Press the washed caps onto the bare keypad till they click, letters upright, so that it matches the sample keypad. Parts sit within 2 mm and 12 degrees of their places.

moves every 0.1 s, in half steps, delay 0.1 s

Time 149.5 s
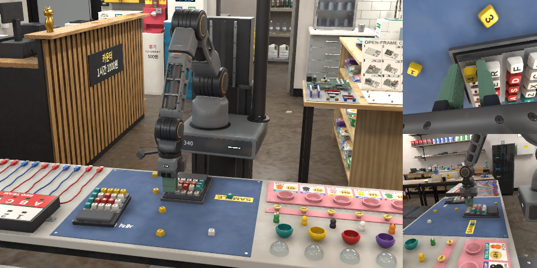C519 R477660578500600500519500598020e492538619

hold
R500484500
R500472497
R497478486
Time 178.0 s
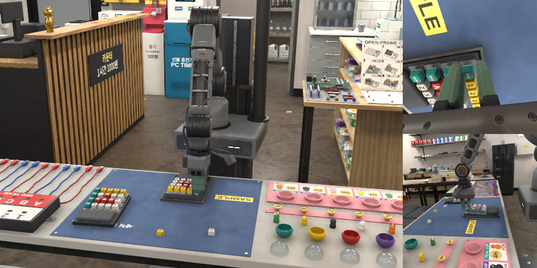C519 R499657572500600500481500402020e505536619

R499534493
R501530501
hold
hold
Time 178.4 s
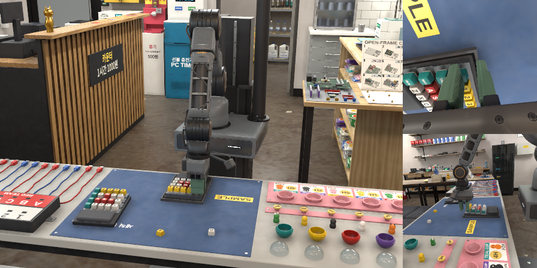C519 R499658571500600501481501402021e505538616

R500496500
R499468501497498500540
R491458508497494503540
R483466523499488507540
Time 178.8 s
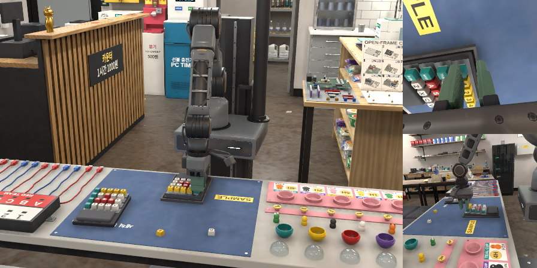C519 R499654571499600500482500402021e505537618

R474476528499482510540
R469476534499478513540
R466474537499478513540
R467476535500478514540
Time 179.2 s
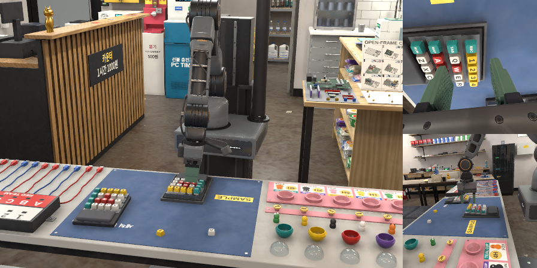C519 R493649577492600499495499400056e505531625

R467474535500478514533
R467476535500478514500
R472480531501482513500
R480484523501486510500
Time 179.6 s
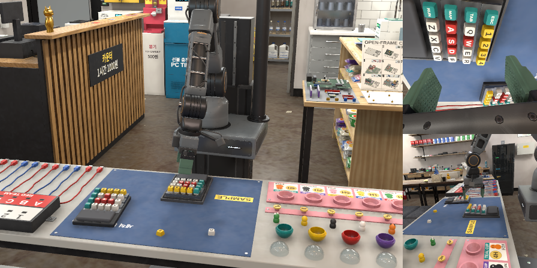C519 R486644585483598497511499401092e504526633

R489490511503492506500
hold
hold
hold
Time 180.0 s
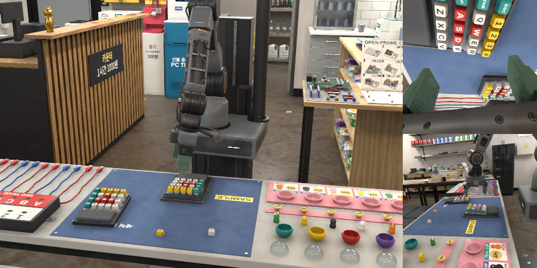C519 R484642587479598497516500401094e504524636

hold
hold
hold
hold
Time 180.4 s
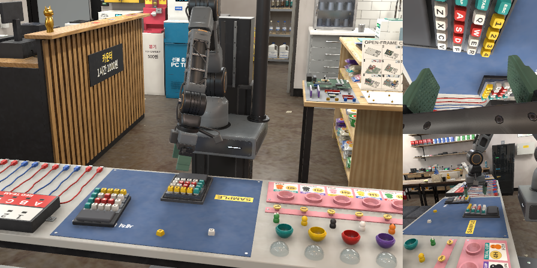C519 R484642587479598497516501401094e504524636

hold
hold
hold
hold
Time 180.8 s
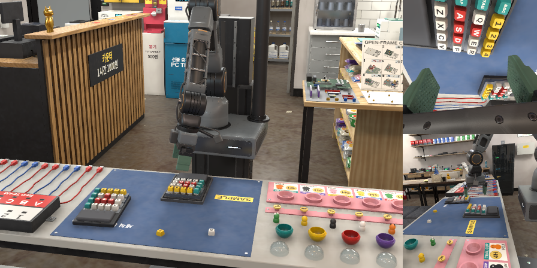C519 R484642587479598497516500401094e504524636

done
